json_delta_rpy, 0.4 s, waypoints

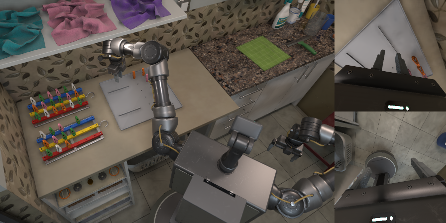R 387 -244 882, 0 0 -100, 0 -100 0, 110. L 345 707 961, -1 0 -100, 99 12 -1, 30. Base. Camera -390 67 1977, 53 23 -81, 47 -88 6

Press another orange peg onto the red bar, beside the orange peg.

{"right": {"position": {"x": 0.2, "y": 0.2, "z": -0.1}}, "left": {"position": {"x": 73.1, "y": -13.9, "z": -8.7}, "rotation": {"roll": -0.3, "pitch": 0.1, "yaw": -28.1}}}
